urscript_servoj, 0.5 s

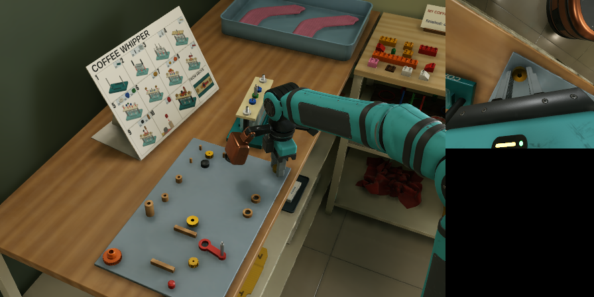R joints 55 2 112 0 66 -78, 401 -478 22, 0 1 -100, -39 92 1, 28. Camera 458 527 980, 7 -74 -67, -100 -10 1
servoj([0.9521, 0.0367, 1.9583, 0.0000, 1.1508, -1.3537])
rq_move(189)

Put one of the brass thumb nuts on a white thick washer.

servoj([0.9485, 0.0790, 1.7565, -0.0012, 1.3088, -1.4554])
rq_move(255)
